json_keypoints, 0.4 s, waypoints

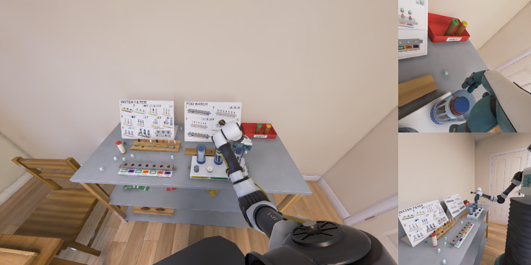R 469 -449 149, 0 1 -100, 10 -99 -1, 71, tips 15 4 124, 24 90 125, 6 90 125, -10 40 66, -21 39 60. Base. Head -22 40. Camera 70 -37 723, 71 -29 -64, -38 -93 0
{"arm": {"points": [469.5, -449.7, 269.3, 464.4, -403.4, 149.7, 473.6, -494.3, 149.0], "thumb": [14.6, 3.5, 124.3], "index": [24.1, 89.9, 124.9], "middle": [6.3, 89.9, 125.1], "ring": [-9.8, 40.4, 66.1], "little": [-21.4, 38.9, 59.7]}, "base": [0.0, 0.0, 0.000], "head": [-0.386, 0.698]}

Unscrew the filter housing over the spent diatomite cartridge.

{"arm": {"points": [469.8, -449.5, 269.4, 465.4, -409.6, 149.8, 473.3, -487.5, 149.1], "thumb": [14.7, 9.9, 124.3], "index": [24.1, 80.7, 124.9], "middle": [6.3, 83.3, 125.1], "ring": [-9.8, 40.4, 66.3], "little": [-21.0, 39.1, 59.2]}, "base": [0.0, 0.1, 0.000], "head": [-0.387, 0.698]}
